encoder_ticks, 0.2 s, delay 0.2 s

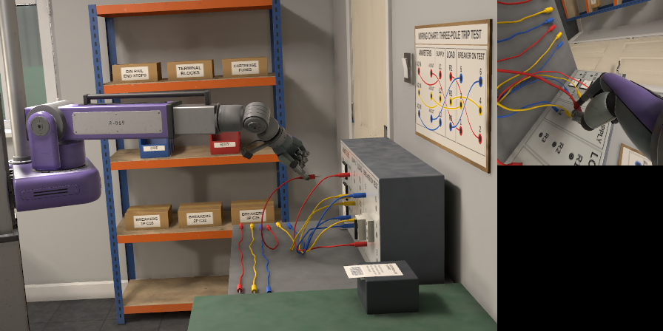R joints 31 90 97 38 -61 -122, 687 -279 1014, 53 -41 -75, 44 88 -17, 0, tips 15 37 122, 16 60 122, 7 32 70, -8 29 64, -17 31 57. Torso joints 697. Base. Camera -71 -1974 1391, 32 93 -18, 94 -34 -5
2404,3067,97,2476,1353,656,0,15,37,122,16,60,122,7,32,70,-8,29,64,-17,31,57,697,0,0,2048

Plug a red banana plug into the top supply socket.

2388,3052,167,2495,1323,596,0,17,52,115,18,46,118,7,32,70,-9,29,63,-16,31,57,697,0,0,2048
